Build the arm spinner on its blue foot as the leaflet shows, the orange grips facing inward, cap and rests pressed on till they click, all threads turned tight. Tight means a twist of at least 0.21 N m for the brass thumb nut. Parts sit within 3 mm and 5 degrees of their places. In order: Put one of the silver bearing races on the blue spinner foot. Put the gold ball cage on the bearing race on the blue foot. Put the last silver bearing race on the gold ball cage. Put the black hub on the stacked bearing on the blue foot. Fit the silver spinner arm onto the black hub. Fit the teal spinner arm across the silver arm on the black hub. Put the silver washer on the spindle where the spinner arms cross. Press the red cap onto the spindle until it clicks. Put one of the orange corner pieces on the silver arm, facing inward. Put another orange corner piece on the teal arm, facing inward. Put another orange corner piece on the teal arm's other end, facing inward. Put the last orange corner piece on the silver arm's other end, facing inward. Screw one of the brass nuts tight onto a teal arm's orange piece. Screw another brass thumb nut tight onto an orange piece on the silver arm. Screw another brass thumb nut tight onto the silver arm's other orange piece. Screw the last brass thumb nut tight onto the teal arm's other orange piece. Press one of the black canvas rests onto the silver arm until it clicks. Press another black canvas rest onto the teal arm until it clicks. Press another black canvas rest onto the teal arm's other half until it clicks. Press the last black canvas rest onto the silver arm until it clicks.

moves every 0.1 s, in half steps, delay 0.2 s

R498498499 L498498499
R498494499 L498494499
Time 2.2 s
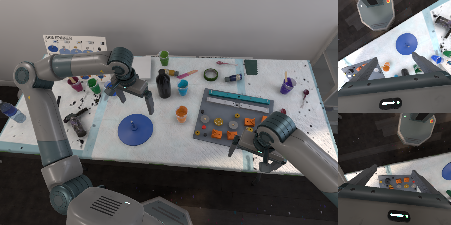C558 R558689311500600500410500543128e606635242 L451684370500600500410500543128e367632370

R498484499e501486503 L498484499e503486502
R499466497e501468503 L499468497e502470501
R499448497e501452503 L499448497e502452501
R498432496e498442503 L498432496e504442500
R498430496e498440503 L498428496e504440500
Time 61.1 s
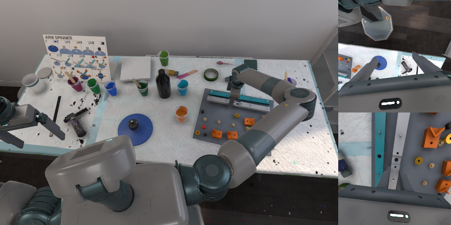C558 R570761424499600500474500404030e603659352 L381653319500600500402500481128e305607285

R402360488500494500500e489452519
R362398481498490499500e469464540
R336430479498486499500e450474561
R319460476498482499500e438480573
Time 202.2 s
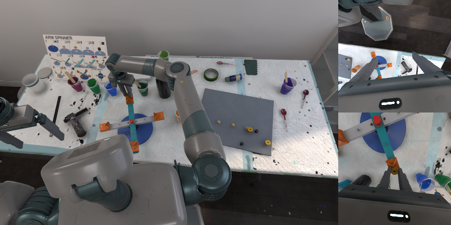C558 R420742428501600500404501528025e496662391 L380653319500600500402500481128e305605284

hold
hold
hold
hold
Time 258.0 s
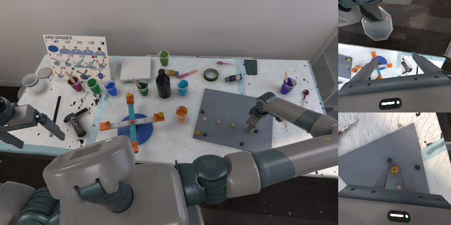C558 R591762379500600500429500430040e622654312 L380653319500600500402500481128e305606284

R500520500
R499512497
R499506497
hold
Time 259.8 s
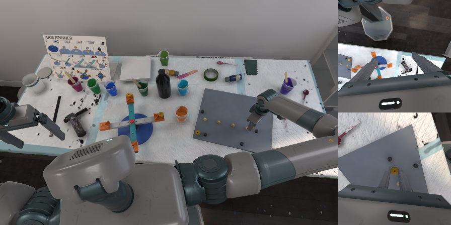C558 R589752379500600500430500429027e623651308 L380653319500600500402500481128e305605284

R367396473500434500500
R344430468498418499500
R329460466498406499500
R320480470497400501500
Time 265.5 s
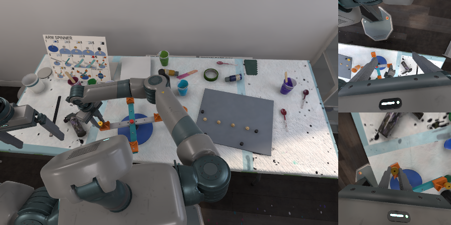C558 R388741380500600500544500590027e473671382 L380653319500600500402500481128e306605285

hold
R504500498
R504500498500506500500
R504500498500546500500
R501500498500590500500e498508496
R503500499500628500500
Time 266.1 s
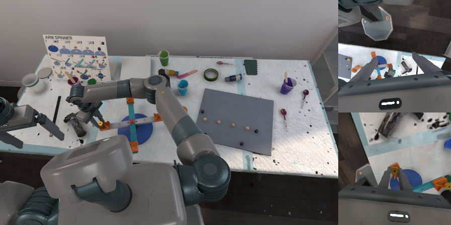C558 R388741380500600500545500589027e473671382 L380653319500600500402500481128e306605285

R503498499500646500500
R503498499500654500500
R503498499500656500500
R503498499500656500500
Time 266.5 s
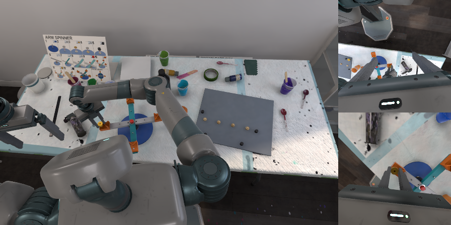C558 R388741380500600500589500545027e473674382 L380653319500600500402500481128e306605285

R502498497500656500500
R502498497500656500500e493522491
R502500497500656500500
R503498499500658500500
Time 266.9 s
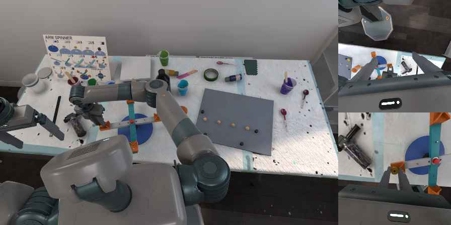C558 R388741381500600500597500474027e473677381 L380653319500600500402500481128e306605285

R503498499500658500500
R503498499500658500500
R503498499500656500500
R502498497500656500500
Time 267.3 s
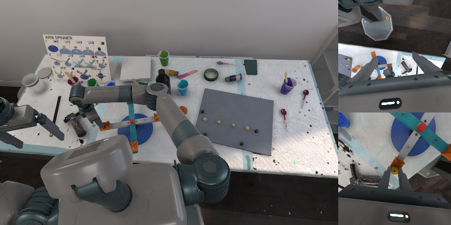C558 R388741381500600500536500407027e472682379 L380653319500600500402500481128e306605285

R502498497500656500500e491532483
R502500497500656500500
R503498499500656500500
R502498497500656500500
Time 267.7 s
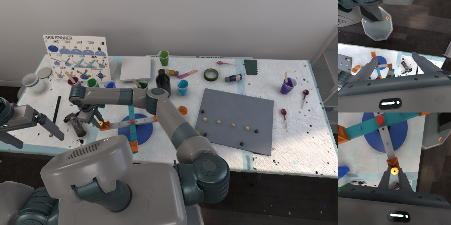C558 R388741380500600500455500411027e472688377 L380653319500600500402500481128e306605285

R503498499500656500500
R502500497500658500500e485538475
R503498499500658500500
R503498499500658500500
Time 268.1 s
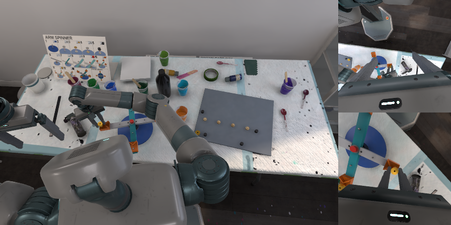C558 R388741380500600500407500463027e471692374 L380653319500600500402500481128e306605285

R503498499500656500500
R504498498500656500500
R502500497500648500500e478538463
R502500497500610500500
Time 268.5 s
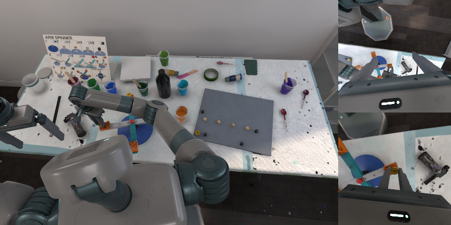C558 R388741381500600499416500554027e468700368 L380653319500600500402500481128e306605285

R504500498500566500511
R503498499
hold
hold
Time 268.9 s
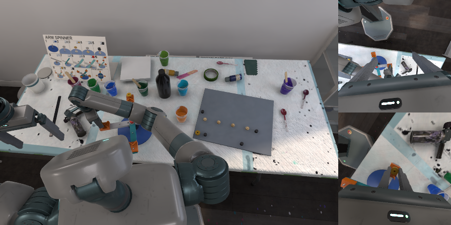C558 R388742380500600499458500591038e466704364 L380653319500600500402500481128e306605285

R501498498500492500500
R501498498502454501500e517456538
R501498498502410501500e533412570
R503496499500374500500e542370590
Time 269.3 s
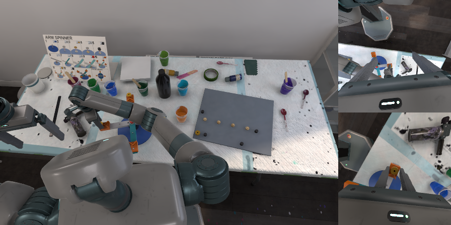C558 R388742380500600499459500591038e466703365 L380653319500600500402500481128e306605285

R505498499498356499500e531372577
R507498500498350499500
R507498500498348499500
R504496498497348501500
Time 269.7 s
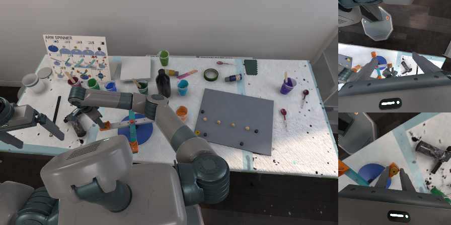C558 R387742380500600501418500557038e471689375 L380653319500600500402500481128e306605285

R504496498497348501500e502464513
R503496499498348499500
R503498499500346500500
R503498499500346500500
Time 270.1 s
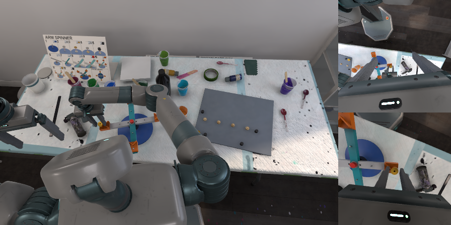C558 R388742380500600500404500470038e473680380 L380653319500600500402500481128e306605285

R504498498500346500500
R503496499500346500500e499472506
R503498499500348500500
R503498499500348500500
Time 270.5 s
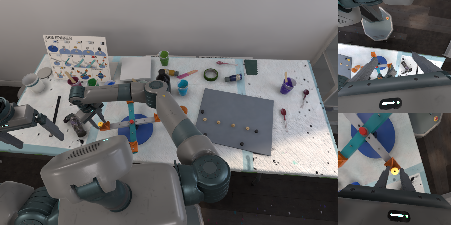C558 R388742380501600500456500410038e473676381 L380653319500600500402500481128e306605285

R503498499500348500500
R501498498500348500500
R502498497500350500500
R502498497500350500500
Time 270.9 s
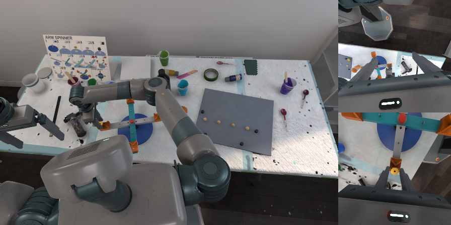C558 R388742381500600500535500407038e473672382 L380653319500600500402500481128e306605285

R501496498500350500500
R503496499500348500500
R503498499500348500500
R503498499500348500500
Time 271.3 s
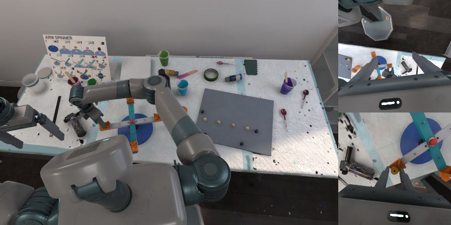C558 R388742380500600500587500451038e473671382 L380653319500600500402500481128e306605285

R503498499499348502500
R501498498499346502500
R501498498500346500500e497484501
R502498497500346500500
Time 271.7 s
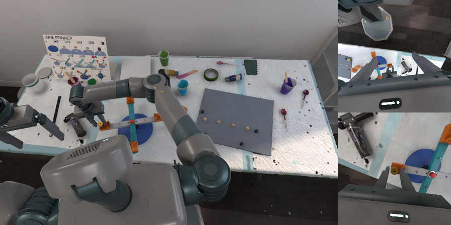C558 R388742381500600500592500539038e473669383 L380653319500600500402500481128e306605285

R502498497500352500500
R503498499500388500500
R503498499500432500500
hold
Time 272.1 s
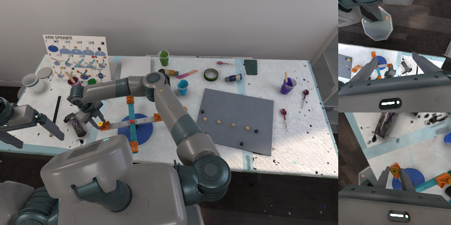C558 R388742380500600500543500590038e473667383 L380653319500600500402500481128e306605285

hold
hold
hold
R502496497500500500462
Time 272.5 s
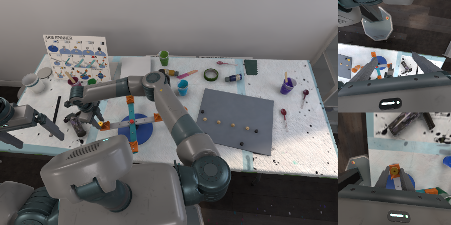C558 R388742381500600500515500599038e473666383 L380653319500600500402500481128e306605285

R502494497500508500500
R502494497500546500500
R502494497499590502500e498506499
R501496498500626500500
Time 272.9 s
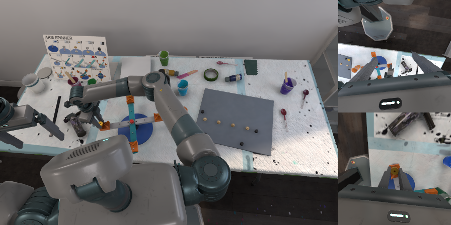C558 R388742380500600500517500599027e473666383 L380653319500600500402500481128e306605285

R501496498500644500500
R501498498500650500500e498512496
R501498498502652501500
R501496498502652501500
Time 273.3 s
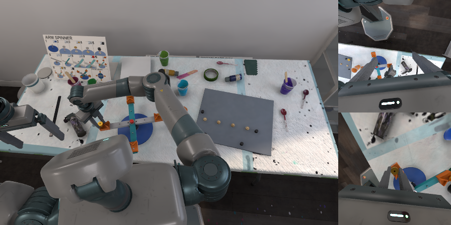C558 R388741380500600500572500570027e473668383 L380653319500600500402500481128e306605285

R501496498502654501500
R503496499500654500500e498514496
R503496499500654500500
R502498497500652500500
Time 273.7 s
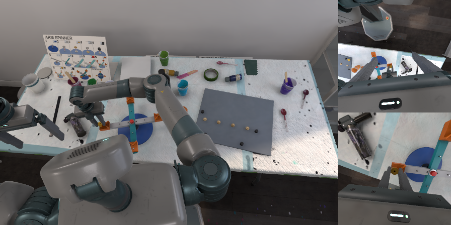C558 R388741380500600500600500496027e473671382 L380653319500600500402500481128e306605285

R502498497500652500500
R502498497500652500500
R501498498500654500500e492518493
R501498498500654500500
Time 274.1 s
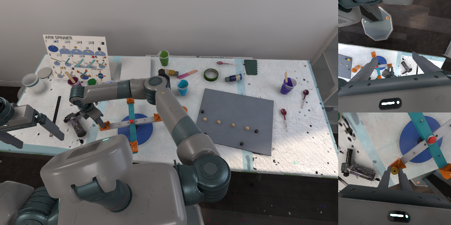C558 R388742380500600500565500424027e473674382 L380653319500600500402500481128e306605284

R503496499500654500500
R503496499500654500500
R504496498500654500500
R502498497500654500500
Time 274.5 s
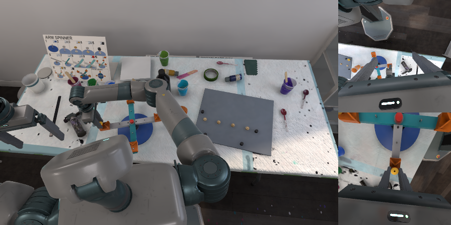C558 R388742380500600500489500401027e473677381 L380653319500600500402500481128e306605284

R502498497500652500500e494526490
R502498497500652500500
R503498499500652500500
R503498499500654500500
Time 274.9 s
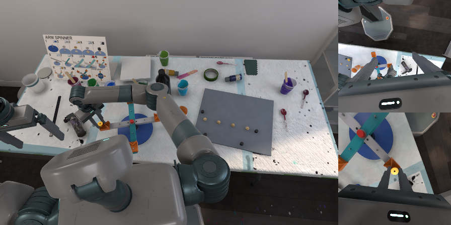C558 R388742380500600500420500440027e473681379 L380653319500600500402500481128e306605285

R503498499501648498500e490528485
R503496499501624498500
R503496499501594498500
R503496499500570500500
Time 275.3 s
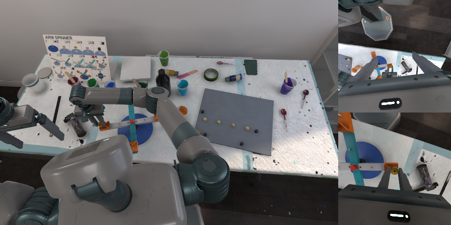C558 R388742380500600499400500506027e472685378 L380653319500600500402500481128e306605285

R502498497500558500500
R502498497500552500500
R502498497500556500500
R501498498500580500500
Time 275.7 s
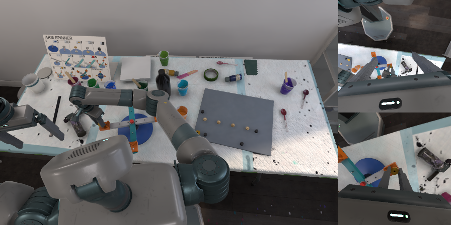C558 R388742380500600500415500553027e472689376 L380653319500600500402500481128e306605285

R501498498500602500500e492522486
R501498498500590500500
R503496499500558500511
R503496499
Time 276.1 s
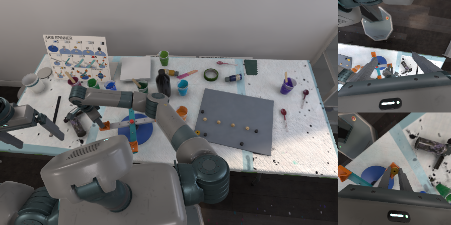C558 R388742380500600500445500583027e471692374 L380653319500600500402500481128e306605285

hold
hold
R502498497502492501500e501492503
R502498497502454501500e506466517
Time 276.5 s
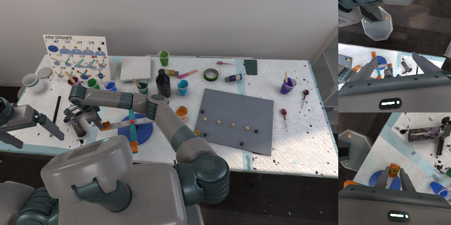C558 R388742380500600499460501592038e470692374 L380653319500600500402500481128e306605285

R504498498500410500500
R503498499500374500500e508448526
R503498499500356500500
R503496499499350502500
